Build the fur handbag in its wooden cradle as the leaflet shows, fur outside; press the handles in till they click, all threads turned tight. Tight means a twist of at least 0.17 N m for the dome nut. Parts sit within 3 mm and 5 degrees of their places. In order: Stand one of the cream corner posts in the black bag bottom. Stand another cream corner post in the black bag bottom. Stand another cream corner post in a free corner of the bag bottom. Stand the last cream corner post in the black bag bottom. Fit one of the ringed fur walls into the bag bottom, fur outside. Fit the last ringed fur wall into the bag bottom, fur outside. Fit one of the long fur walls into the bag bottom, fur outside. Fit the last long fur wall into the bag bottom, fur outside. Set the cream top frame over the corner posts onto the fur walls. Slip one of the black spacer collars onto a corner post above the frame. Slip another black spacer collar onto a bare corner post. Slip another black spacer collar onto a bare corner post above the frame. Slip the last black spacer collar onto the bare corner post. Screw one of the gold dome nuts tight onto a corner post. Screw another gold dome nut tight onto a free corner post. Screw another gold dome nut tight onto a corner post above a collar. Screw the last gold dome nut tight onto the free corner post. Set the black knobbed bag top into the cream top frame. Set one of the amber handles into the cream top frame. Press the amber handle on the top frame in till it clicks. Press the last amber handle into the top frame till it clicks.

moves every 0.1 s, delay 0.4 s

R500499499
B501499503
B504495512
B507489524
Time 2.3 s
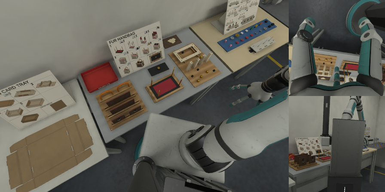C566 R641674319500600500403500525158t500410647i585472647m553573647r447573647l415472647e584536279

B511484536
B514480546
B517476556
R500500500 B520473564
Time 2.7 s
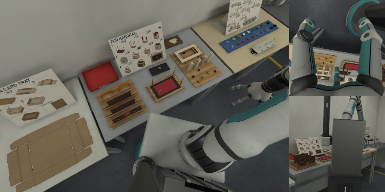C566 R641673319500600500403500525158t500410647i585472647m553573647r447573647l415472647e585536279

B522471570
B523469574
B524468576
B525468576
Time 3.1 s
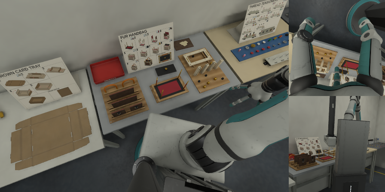C566 R641674319500600500403500525158t500410647i585472647m553573647r447573647l415472647e584536278

B524469575
B522470572
B520472566
B518475558
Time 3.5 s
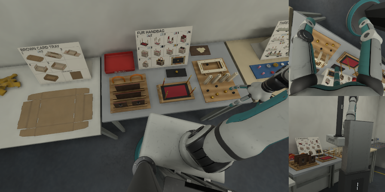C566 R641674319500600500403500525158t500410647i585472647m553573647r447573647l415472647e583536278

B515479549
B512484540
B509488529
B505493516
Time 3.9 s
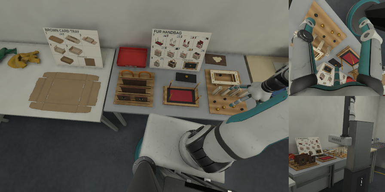C566 R640674319500600500403500525158t500410647i585472647m553573647r447573647l415472647e583536278

hold
hold
Rt500501500i499500500m499499500r501499500l501500500 B500500500
Rt500504500i496501500m497496500r503496500l504501500
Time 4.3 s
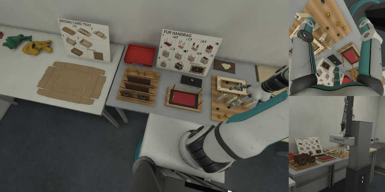C566 R640674319500600500403500525158t500410647i585472647m553573647r447573647l415472647e584536278

R501500501t500508500i493503500m496494500r504494500l507502500
Rt500510500i491503500m495492500r505492500l509503500
Rt500510500i490503500m494492500r506492500l510503500
Rt500508500i490503500m494492500r506492500l510504500
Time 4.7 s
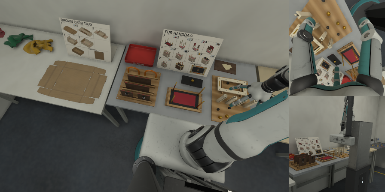C566 R641674319500600500403500525158t500411647i585472647m552572647r448572647l415472647e585536279

Rt500506500i490503500m494492500r506492500l510504500
Rt500505500i490503500m494491500r506491500l510504500
Rt500506500i490503500m494491500r506491500l510503500
Rt500507500i490504500m494491500r506491500l510503500
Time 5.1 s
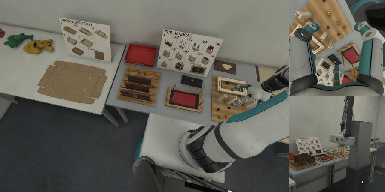C566 R641674319500600500403500525138t500423647i573476647m545562647r455562647l427476647e585536279

Rt500507500i490504500m493491500r507491500l511503500
Rt500508500i489504500m493491500r507491500l511503500
Rt500508500i489503500m493491500r507491500l511503500
Rt500509500i489503500m493491500r507491500l511504500
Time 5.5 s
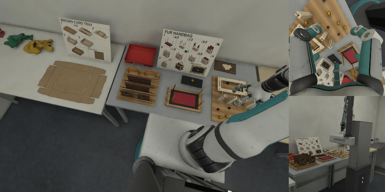C566 R641674319500600500403500525117t500430647i562480647m538552647r462552647l438480647e585536279

Rt500508500i489503500m493491500r507491500l511504500
Rt500509500i489504500m493490500r507490500l511504500
Rt500510500i488504500m493490500r507490500l511504500
Rt500511500i488504500m493490500r507490500l511504500
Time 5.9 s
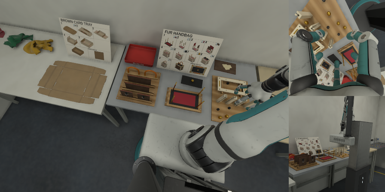C566 R641674319500600500403500525093t500440647i549484647m530542647r470542647l451484647e585536279

Rt500511499i488504499m493490499r507490499l512504499
Rt500511499l511503499
Rt500511500i494502500m496495500r504495500l506502500
Rt500511500i496501500m497496500r503496500l504501500
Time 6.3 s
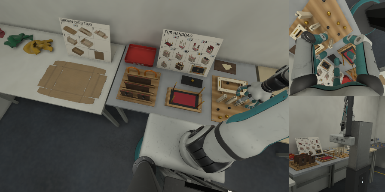C566 R641674319500600500403500525067t500452647i536488647m522531647r478531647l464488647e585536279

Rt500511500i497501500
Rt500505498i490503496m494492496r506492496l510503496
Rt500501500i499500500m500499500r500499500l501500500
Rt500502501
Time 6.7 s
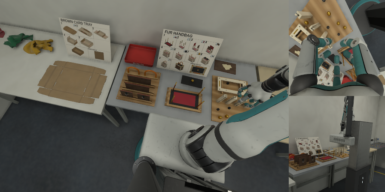C566 R641674319500600500403500525044t500465647i526491647m516522647r484522647l474492647e585536279

Rt500506498i494502497m496495497r504495497l506502497
Rt500500501i502500501m501502501r499502501l498499501
Rt500501500i501500500m500501500r500501500l499500500
R500500500t500499501i505499502m503504502r497504502l495498502
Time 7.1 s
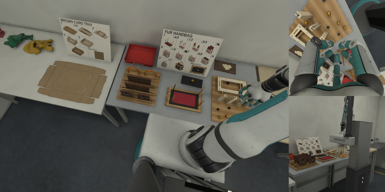C566 R641674319500600500403500525032t500472646i521493645m513518645r487518645l479493645e585536279

Rl497499501
R501501501
R502502502
R502503503
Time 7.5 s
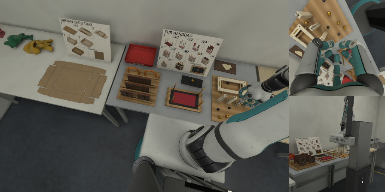C566 R641674319500600500403500525031t500475646i522493646m513518646r487518646l479493646e585536279

R502504503
R502505503500499500500
R503506504
R504507505
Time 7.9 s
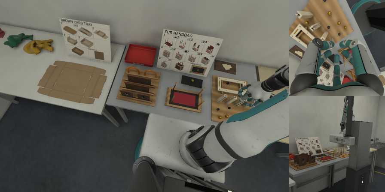C566 R642675320500600500403500525033t500475646i523493646m514520646r486520646l476492646e585537280

R504508505
R504509506
R504510506
R505511506501499500500
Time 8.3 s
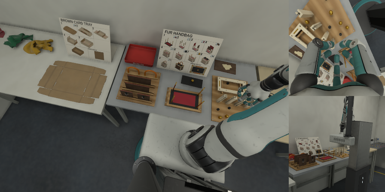C566 R643677322500600500403500524033t500475646i524493646m514520646r486520646l476492646e588539282

R505511507
R505512507
R505512507
R506512507500499499500
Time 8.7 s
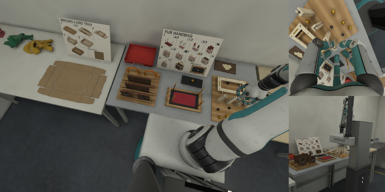C566 R645682325500600500403500524033t500475646i524493646m514520646r486520646l476492646e591542285

R506512507
R504512506
R504511506
R504510506
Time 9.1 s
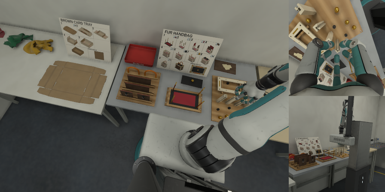C566 R648688329500600500403500523033t500475646i524493646m514520646r486520646l476492646e595546289

R503509505
R503508504500499500500
R502507503
R502506503
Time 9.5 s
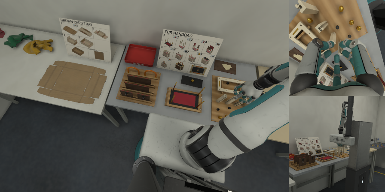C566 R650693332500600500403500523033t500475646i524493646m514520646r486520646l476492646e599551292

R501506502
R501505501
R501504501
R500503500
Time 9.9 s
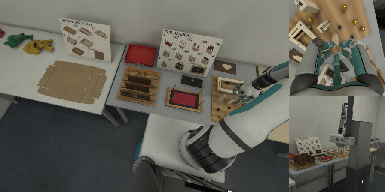C566 R652697334500600500402500522033t500475646i524493646m514520646r486520646l476492646e601554295

R499503499
R499502499
R499501499
hold
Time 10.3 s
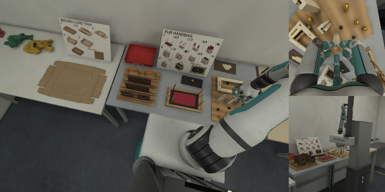C566 R652700335500600500402500522033t500475646i524493646m514520646r486520646l476492646e602557296

hold
hold
hold
hold
R499498498
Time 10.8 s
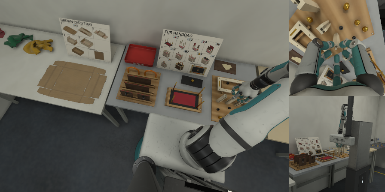C566 R652701335500600500402500522033t500475646i524493646m514520646r486520646l476492646e603557296

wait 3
R500503500501500500500
R501507500501499500500
R501512499
R500515499
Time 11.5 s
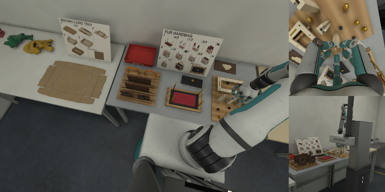C566 R652700335500600500402500522033t500475646i524493646m514520646r486520646l476492646e603557296

R499513499
R499508500
R499504499
hold
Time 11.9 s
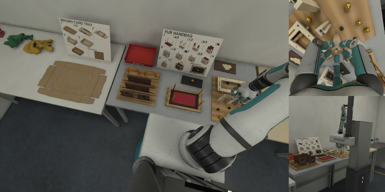C566 R653705335500600501402500521033t500475646i524493646m514520646r486520646l476492646e604559297

R500499499
Rt500501500i499500500m499499500r501499500l501501500
Rt500504500i496501500m497497500r503497500l504502500
Rt500504500
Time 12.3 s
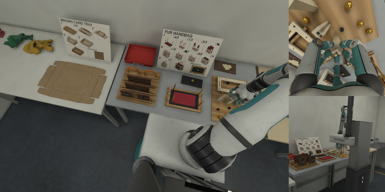C566 R652708335500600501402500521033t500475646i524493646m514520646r486520646l476492646e606562298

Rt500504500i496501500m497496500r503496500l505501500
Rt500504500i496501500m498496500r502496500l505501500
Rt500504500i496501500m498496500r502496500l505501500
Rt500504500i496501500m497496500r503496500l505502500
Rt500499500i495501500m500500499r500499500l501500500
Rt500501499i499500499m499499499r501499499l502501499
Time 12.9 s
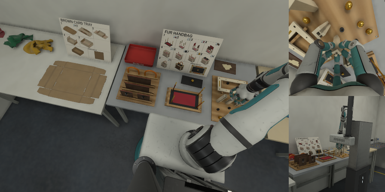C566 R653708335500600501402500521026t500479646i520494646m512517646r488517646l480494647e606562298

Rt500505497i494502497m496494496r504494496l507502496
Rt500510496i490504494m493489494r507490494l513504493
Rt500509496
Rm494491495l511503494
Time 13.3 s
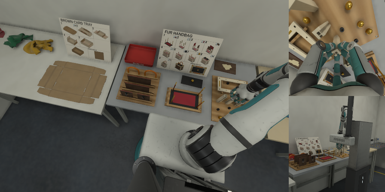C566 R653708335500600501402500521021t500481647i516495647m511515647r490515647l483494648e606562298

Ri490503494
Rr505491495
Rt500509496i489503494m495491495l511502494
hold
R499498500
R499493500
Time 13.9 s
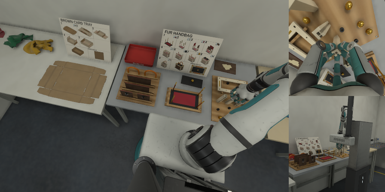C566 R653708335500600501402500521017t500482647i516495646m509514646r491513646l485495646e606562298

R499486499
R499477499
R499469499
R498464499
R495461498t500509495m496490495r504490495l512502494
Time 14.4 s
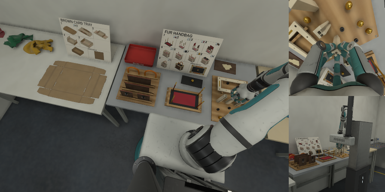C566 R653706335500600501402500521017t500482647i516495646m509514646r491513646l485495646e606562298

R486456497r505490494
R475454495t500510495i488503493m495489494r505489494l513502493
R463457493t500511494i487503493m495488493r506489493l514502492
R455464492t500512494i486504492m494487493r507487493l515503492
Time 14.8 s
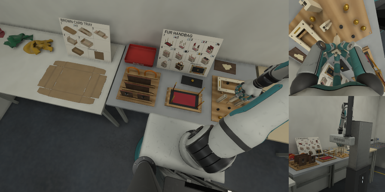C566 R652693335500600501402500521017t500482647i516495646m509514646r491513646l485495646e601554294

R449472491500500500500
R446478490r506488493l515502492
R444484490499500500500
R443489490
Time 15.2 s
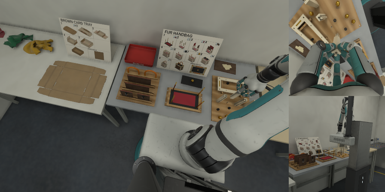C566 R640674333501600501402500521017t500482647i516495646m509513646r491513646l485495646e588541287

R444494490500500500500
R448498490
R459503492
R471507494
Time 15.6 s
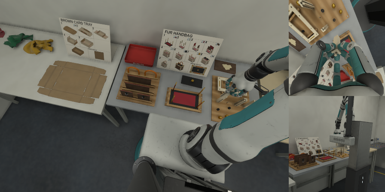C566 R616666330502600500402502521016t500482647i516495646m509513646r491512646l485495646e571530277

R485510497m496488494
R495511499
R500507499
hold
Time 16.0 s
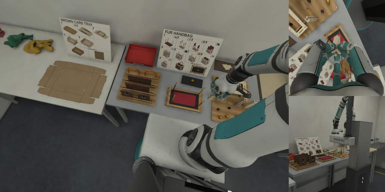C566 R596666326503600501402502521016t500482647i516495646m509513646r491512646l485495646e560527270

hold
R500499499
hold
hold
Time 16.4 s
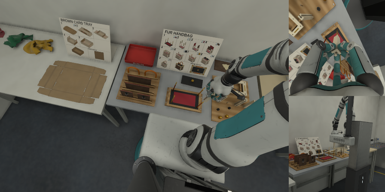C566 R593669326502600501402502521017t500482647i516495646m509513646r491512646l485495646e559527271

R501500500t500513493i485504491m496488493r504489493l515501491
R502500500
hold
hold
hold
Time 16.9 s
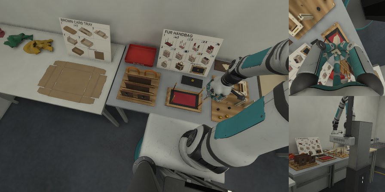C566 R594669326502600501402502521017t500482647i516495646m509513646r491512646l485495646e560527271

R499502498499500499500
R499505498499500498500
R499506498
R500506499
R500505499
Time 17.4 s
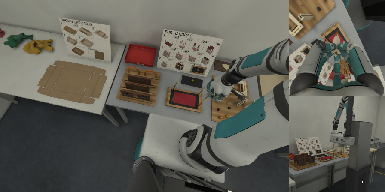C566 R594669326502600501402502521017t500482647i516495646m509513646r491512646l485495646e560527272

R500504499
R500502499
R501501499m497488494r504490494l515501492
hold
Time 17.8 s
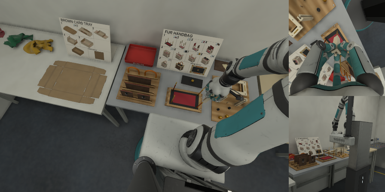C566 R594672326503600500402504521017t500482647i516495646m509513646r491512646l485495646e561528274

hold
R500504499
R500511499
R500520499
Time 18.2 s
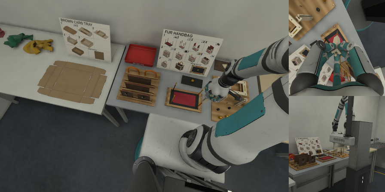C566 R593673326503600500402503521017t500482647i516495646m509513646r491512646l485495646e561528275

R500527499
R500532499
R501533499t500514492r503490495
R501533499
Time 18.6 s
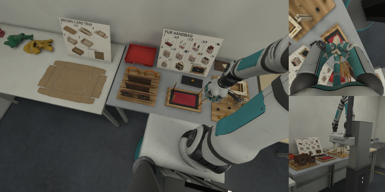C566 R593676326503600500402503521017t500482647i516495646m509513646r491512646l485495646e563529277

R500532499
R500529498
R500525498
R500518498
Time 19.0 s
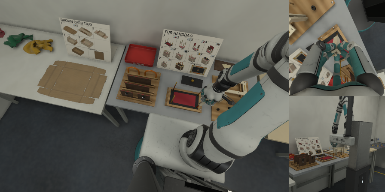C566 R593690326503600499402503521017t500482647i516495646m509513646r491512646l485495646e570534289

R500511499
Ri484504490m498488494l515500492
Rt500510494i488503493m498492496r502492496l512500494
Rt500504498i496501498m499497499r501497499l504500498
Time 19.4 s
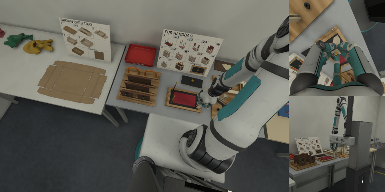C566 R593703325503600499402503521017t500482647i515495646m509513646r491512646l485495646e576543300

Rt500499500i501500500m500501500r500501500l499500500
Rr500501500
Ri501500500m501500500r499501500
Rt500499500m501500500l500500499
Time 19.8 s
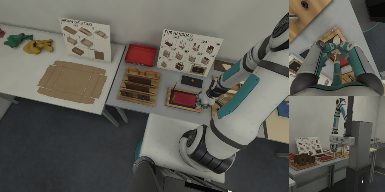C566 R593706326503600500402503521017t500482646i516495646m509513646r491512646l485495646e578545303

Rt500497500i502499500m502502500r498502500l498499500
Rt500494500i505498500m505506500r496505500l493497500
Ri505498500m505506500r496505500
Rt500498499l495499500
Ri503499500m501502500
Rt500501500r499501500
hold
